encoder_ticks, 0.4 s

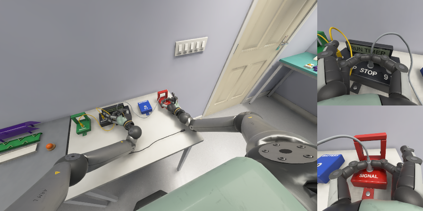R joints 40 50 -90 75 45 -9 164, 709 -334 848, 99 15 -8, 15 -99 -4, 5, tips 0 -14 128, 23 77 145, 0 8 131, -23 78 145. L joints 53 -2 -117 51 70 -72 145, 710 25 872, 95 29 -9, 29 -96 -7, 0, tips 0 11 130, 23 -79 144, 0 -5 132, -23 -79 144. Torso joints 750. Base. Camera 127 -33 1477, 63 -27 -73, -39 -92 0
2503,2615,1025,2898,2563,1946,3913,5,0,-14,128,23,77,145,0,8,131,-23,78,145,2656,2025,715,2632,2843,1231,3698,0,0,11,130,23,-79,144,0,-5,132,-23,-79,144,750,0,0,2048

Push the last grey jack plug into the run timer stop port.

2499,2619,1026,2907,2570,1945,3907,8,0,-17,128,23,77,145,0,10,131,-23,78,145,2659,2024,702,2642,2869,1217,3679,21,0,20,130,23,-102,129,0,-18,130,-23,-102,130,751,0,0,2048
